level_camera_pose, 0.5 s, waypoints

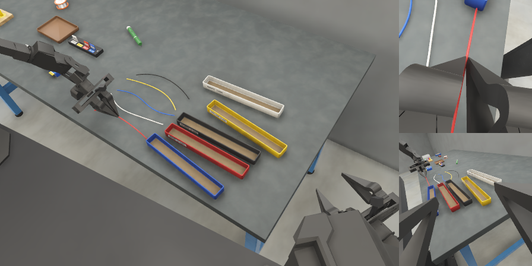R 221 658 317, -48 12 87, 87 -3 49, 66. L -331 796 657, 57 74 -36, -56 3 -83, 2. Camera 850, -7 81 58, 100 9 0
R555664329452512587587497549066 L417699414557574464444503417002

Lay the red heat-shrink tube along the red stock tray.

L435684407562572468443513419002
